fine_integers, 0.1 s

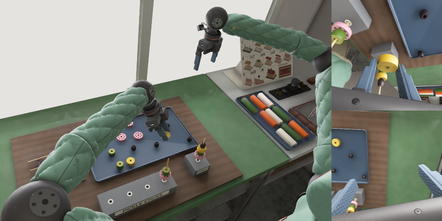R 762 -337 1198, 0 0 -100, 0 -100 0, 110. L 636 5 1067, -39 -31 -87, 63 -78 0, 35. Base. Camera 208 533 1809, 48 -56 -67, -68 -72 12
76212,-33672,119765,-31406,0,32,11000,63643,462,106689,27153,9542,-7248,3537,0,0,0

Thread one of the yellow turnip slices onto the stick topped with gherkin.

76202,-33697,119754,-31409,2,35,11000,61232,5056,108693,27197,9537,-7301,3086,-2,3,-3
